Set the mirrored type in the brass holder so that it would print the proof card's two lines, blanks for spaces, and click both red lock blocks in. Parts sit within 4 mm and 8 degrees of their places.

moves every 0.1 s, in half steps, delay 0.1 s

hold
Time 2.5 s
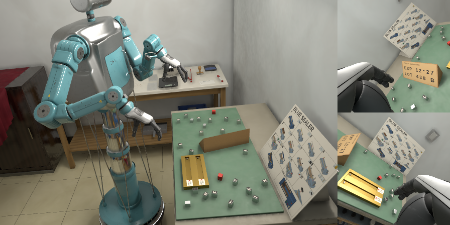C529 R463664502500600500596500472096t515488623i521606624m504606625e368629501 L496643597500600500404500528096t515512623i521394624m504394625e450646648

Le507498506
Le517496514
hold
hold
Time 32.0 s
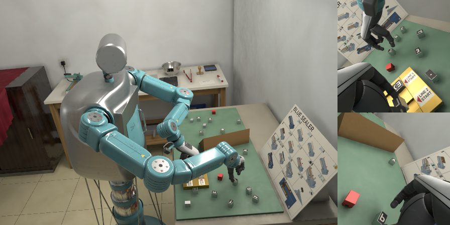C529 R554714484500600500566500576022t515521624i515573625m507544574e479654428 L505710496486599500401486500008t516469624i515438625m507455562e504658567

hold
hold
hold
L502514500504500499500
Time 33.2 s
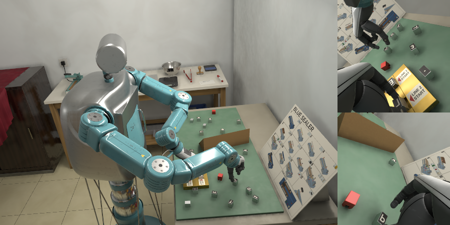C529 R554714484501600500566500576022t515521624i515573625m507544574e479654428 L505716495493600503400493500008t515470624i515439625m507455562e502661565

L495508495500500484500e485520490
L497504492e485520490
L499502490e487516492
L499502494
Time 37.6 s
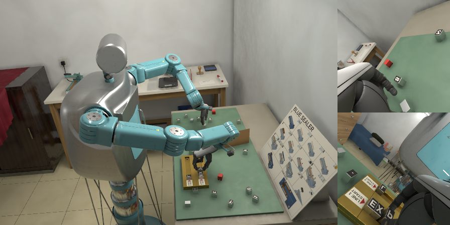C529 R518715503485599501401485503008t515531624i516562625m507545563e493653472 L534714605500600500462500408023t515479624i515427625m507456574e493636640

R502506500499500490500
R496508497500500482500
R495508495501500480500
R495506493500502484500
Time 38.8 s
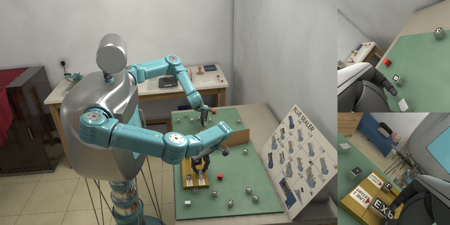C529 R517717502499600501400499503008t514531624i516563625m507545563e492653460 L534717605500600500462500408019t515477624i515429625m507456574e494636639

Rt500499500i500502500 L500516498t500495499i500505499
Rt500499500i500502500 L500506500t500501500i500501500
R500498500t500498500i500502500 Lt501494498i501508497m500500499
R500486500t500491500i500508500m500499504 Lt501486496i502516495m500500497
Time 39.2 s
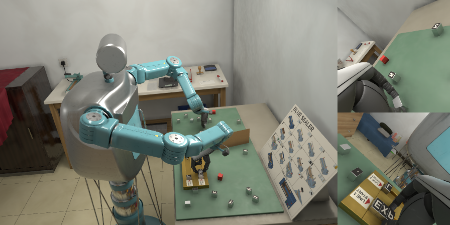C529 R517717501499600501400499503011t514529624i515566626m507545563e492653460 L534720605501600500462500407010t515471624i515436625m507456574e494639638

R502472498500506500500t501492500m500499507 L500496500t502481494i503519493
R516468486500534500500m499498508e500482470 L500484500m500500497
R530472474500566500500i500502500m499500506e495486451 L499468496500502500500i503517494m500500497
R539482467502584500500m499500504e486496438 L485448474498510502500m500500497
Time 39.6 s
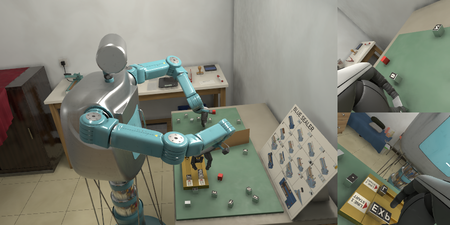C529 R520711500500600500402500520022t515521624i515573626m506543571e492650457 L534718605501600500462500407008t515470624i515439625m507456571e494638638

R541490463502592500500m500500502e479502431 L471436446498520502500m500500497
R542496461500594500500m500500502e472504425 L459454420498530502500m500500497
R541496463500594500500e468504425 L449480400498536502500e534494458
R543496464500594498500e464504426 L449494390495538503500m500500497e542502441
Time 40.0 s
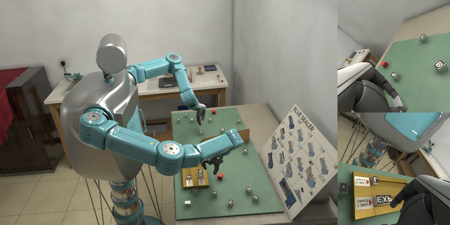C529 R529709492500600501437499577022t515521624i515573626m506543574e488650442 L527708592500600498447498415008t515470624i516438625m507456567e495634637

R543496464500594498500e459500430 L453496388495540503500e544506431
R541498463502594500500e458498436 L459498385497542506500m500500497e543508421
R541498463502594500500e460494442 L466498384497542506500e542508413
R543500464500594498500e465488449 L474500381495540505500e537506410
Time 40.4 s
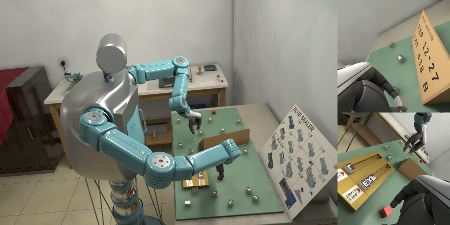C529 R538709484500600501502499600022t515521624i515573626m506543574e480650428 L517707567496600497424495435008t515470624i516438625m507456564e505635623

R543500464500594498500 L482502380495540503500e529506405
R541498465500592500500 L492502382497540504500e523504408
R539498467502590500500e486488482 L500502383497540506500e516502413
R539502469502590500500e491508493 L506504384497540506500e509500419
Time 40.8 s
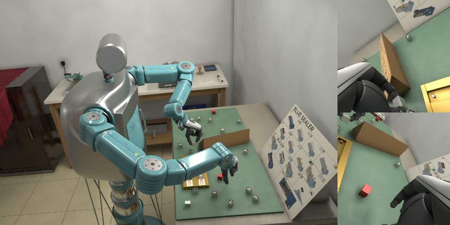C529 R547709476501600499565500576022t515521624i515573626m506543574e474646419 L514707541492600497408492461008t515470624i516438625m507456563e512636603

R541502467502590498500 L512504385497538504500e505500422
R543502466500592498500 L515506391497536504500e500502427
R543502464500594500500 L516510401497534504500e495506435
R545504466500596500500 L515514421497526504500e493510447
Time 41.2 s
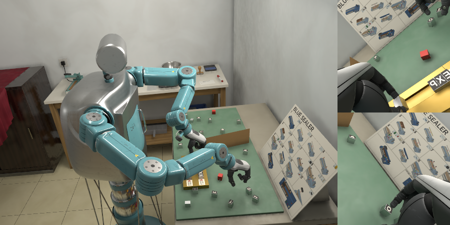C529 R556709469501600500598499519022t515521624i515573626m506543574e474648419 L516708517488599499402488488008t515470624i516438625m507456563e513636585

R543508464500596500500 L514516443498518502500e495510465
R539512465500590500500 L508512471498510500500
R536514471500582500500 L505504491
R527516478498566502500 L502500500
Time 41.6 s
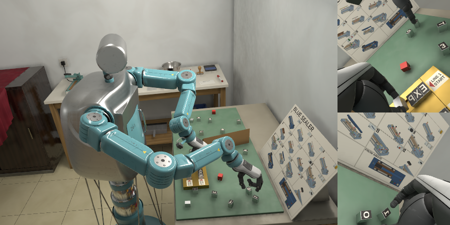C529 R565711461501600501589500454022t515521624i515573626m506543574e481651429 L518711507486599500401486500008t515470624i516438625m507456563e512638576

R519518482498548502500
R510514489500528500500
R503506496500510500500
hold
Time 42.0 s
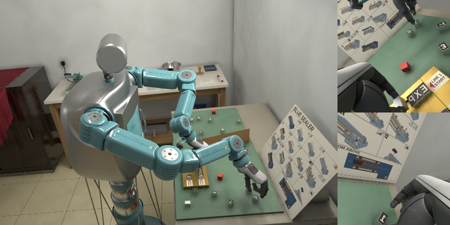C529 R569713458501600500571500429022t515521624i515573626m506543574e487653440 L518711507487599500401487500008t515470624i516438625m507456563e512638576

hold
L500514502
L500528502502498502500
L500526502
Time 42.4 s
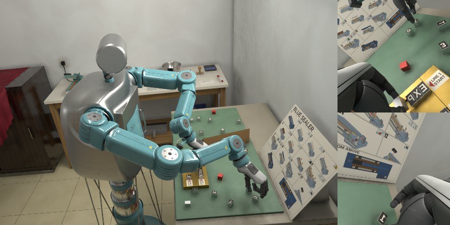C529 R569713458500600500571500430022t515521624i515573626m506543574e487653441 L518713507486599500401486499008t515470624i516438625m507456563e512639576

L500514500
L504506501
L506504501500500498500
L502506500499500490500
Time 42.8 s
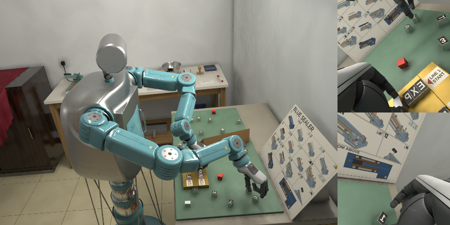C529 R569713458500600500571500430022t515521624i515573626m506543574e487653441 L519716507486599500401486499008t515470624i516439625m507456563e511641576

L496506497500500482500
L494506497501500480500
L495504495500500484500
L497502492499500490500
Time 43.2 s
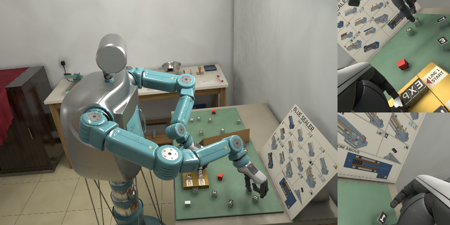C529 R569713458500600500571500430022t515521624i515573626m506543574e487653441 L518717507497600501400497499008t515470624i516439625m507456563e510642573

L497502490
hold
Lt503481494i502516495m500499500
hold
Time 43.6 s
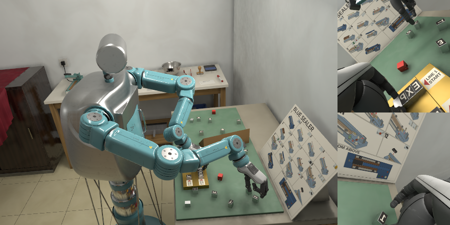C529 R569713458500600500571500430022t515521624i515573626m506543574e487653441 L518717506501600501400501498008t515470624i516439625m507456563e510643571

hold
R502522500t500502501i499496500 L500498498t502486496i502513496
R502540500t500508501i500491500 Lt501496499i501505499
R502534500t500511500i500488500 Lt500501500i500500499
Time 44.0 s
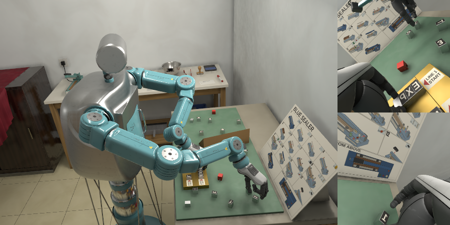C529 R569717458500600500571500429021t515522624i515572626m506543574e487654441 L518717505500600500400500499008t515469624i515438625m507455563e510643571

R502516498t500504499i500495499 Lt500502500i500499500
Rt501510497i501489497m500500498 L500498498t500502500i500498500
Rt500503499i500495499m500500499 L500496500t500502500i500498500
Rt501511497i502489497m500500498 L500484500t501505500i500494500m500501501e502484498
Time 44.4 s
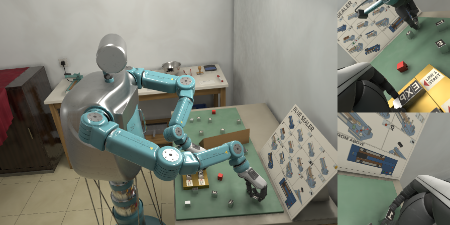C529 R569720458500600500571500430009t515529624i515563625m506544573e487656443 L518717505500600500400500499012t514472624i515436625m507455563e510643571

R500496500t502517495i503483494m500500497 L501474508502504500500t501507500i500492500m500499504
R500484500t502520494i503481493 L498470540502528500500m500502507
R497468504500498500500t502519494m500500497 L495472578500552500500m499502508
R481448522500490502500m500500497e496474471 L494480602500568502500m499501507e510446647
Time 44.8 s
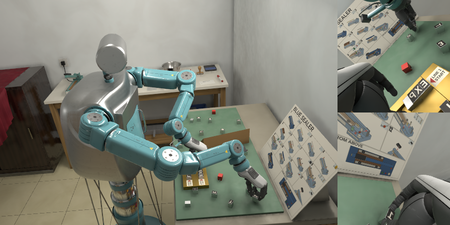C529 R569719458500600500571500430007t515530624i516561625m506544571e487656443 L518712508501600501400500507021t515478624i515429625m507455567e512638576

R460436543502482502500m500500497e492470458 L493490610500574502500i500499500e492446660
R439452562503474505500m500500497 L491494612500576502500m500500502e471450664
R425480576503468506500 L490498614500578502500m500500501e449464665
R417494585503464506500m500500497 L492498614502578502500m500500501e430478658
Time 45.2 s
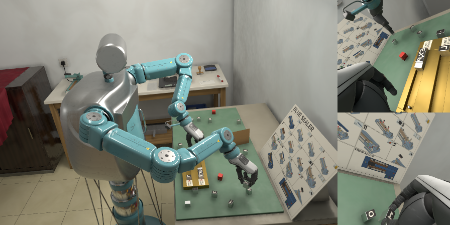C529 R559707469499600501581502441007t515530624i515561625m506544567e485651435 L516709534501600501422500563023t515479624i515427625m506457573e510627609

R420498584503464506500 L491498608500574502500
R439498564503474506500 L495498578498554502500
R460502539503484505500m500501498 L499498548500534500500
R474502527501488504500 L501500535502524500500e487466506
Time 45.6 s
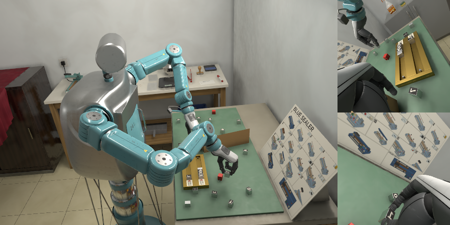C529 R545706483495600502591505459007t515530624i515561625m506544565e482652432 L514709553500600499456501590023t515479624i515427625m506457574e497620634

R476502525499488504500 L501500535502522502500e486478510
R476500529502488502500 L501500536502524502500e481494522
R474498529502488502500 L499498536502524498500e478502525
R470504528501488504500 L499502536500526498500e471524536
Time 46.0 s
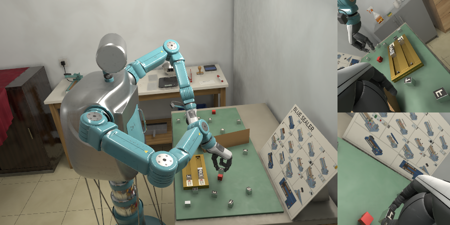C529 R539707490493600502595508469008t515530624i515561625m506545563e482653432 L514709562500600500475500597023t515479624i515427625m506457574e493615637

R469502534502486502500 L498500540500530500500
R466502538502486502500 L496502546500534502500
R466502538499486504500 L495500548500534500500e460548539
R465504537499484504500 L495500550500536500500e463544533
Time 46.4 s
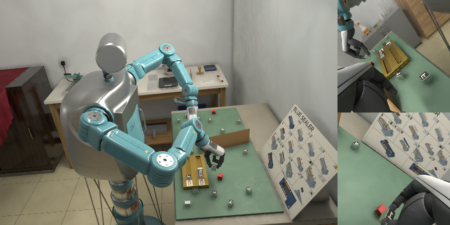C529 R532707497491600502597510478008t515530624i515561625m506545563e482654433 L514709571500600500497500600023t515479624i515427625m506457574e486622646

R455506548501480504500e508504513 L494500570502548500500e466540528
R443508559501474504500 L495500594500566500500
R448514555499476504500 L493502610500576500500
R462520541499484504500 L493504612500578500500
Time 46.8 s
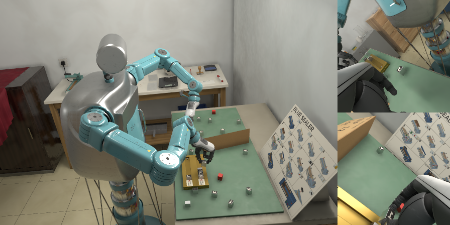C529 R521708508488599501599512495008t515530624i515561625m506545563e484655436 L512709588500600500536500593023t515479624i515427625m506457574e478630652

R479514521502492502500 L493504612502578500500
R493504507 L494504612502578500500e511496493
L495504612502580500500
L495506612504578501500
